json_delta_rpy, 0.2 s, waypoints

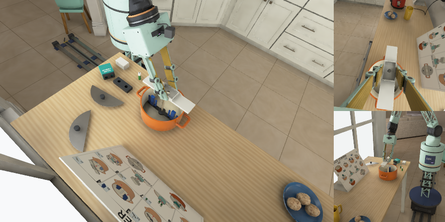R 615 -404 1064, 48 -1 -87, 0 -100 1, 47. Base. Camera 794 -729 1539, -23 45 -86, 78 61 12

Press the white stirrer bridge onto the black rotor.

{"arm": {"position": {"x": -16.7, "y": 6.5, "z": -30.2}, "rotation": {"roll": 0.6, "pitch": 0.7, "yaw": 0.6}, "grip": 0.21}, "base": {"forward": 0.3, "left": 0.1, "turn_left": 0.0}}
